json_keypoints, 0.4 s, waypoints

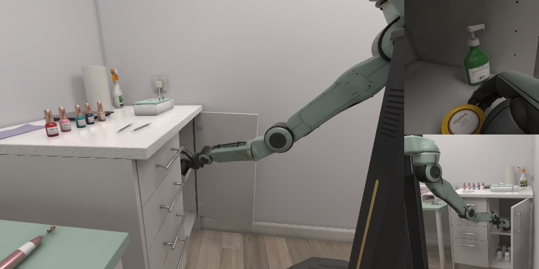R 384 753 34, -17 65 -74, 97 26 0, 88, tips 19 2 149, 31 110 150, 9 110 150, -14 48 79. Camera -554 433 527, 95 16 -26, 16 -99 -3
{"arm": {"points": [404.5, 673.9, 122.6, 331.2, 738.5, 34.3, 435.9, 766.5, 34.5], "thumb": [19.1, 2.3, 148.6], "index": [31.1, 109.8, 150.2], "middle": [8.6, 109.7, 150.2], "ring": [-13.7, 48.3, 79.0]}}

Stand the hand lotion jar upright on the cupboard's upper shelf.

{"arm": {"points": [414.8, 628.4, 140.3, 341.5, 693.0, 52.0, 446.0, 721.0, 52.0], "thumb": [19.3, 2.9, 148.7], "index": [31.1, 110.0, 150.2], "middle": [8.5, 109.9, 150.2], "ring": [-13.7, 48.5, 79.8]}}
